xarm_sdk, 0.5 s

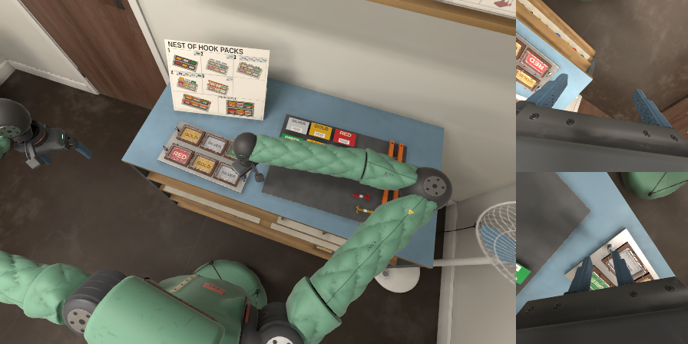R 567 -65 101, 0 0 -100, -78 62 0, 34. L 445 469 291, 0 0 -100, -34 94 0, 110. Base. Camera 214 -148 1000, 37 5 -93, 17 -99 2
right.set_servo_cartesian([567.3, -65.4, 101.3, -180.0, 0.1, -128.5])
right.set_gripper_position(263)
left.set_servo_cartesian([444.6, 469.4, 290.9, -179.9, 0.1, -160.3])
left.set_gripper_position(850)
base.move(0.0, 0.0, 0.0)

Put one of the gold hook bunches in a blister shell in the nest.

right.set_servo_cartesian([556.5, -174.1, 101.7, -179.7, -0.1, -162.1])
right.set_gripper_position(186)
left.set_servo_cartesian([444.7, 469.8, 291.1, -179.9, 0.1, -160.3])
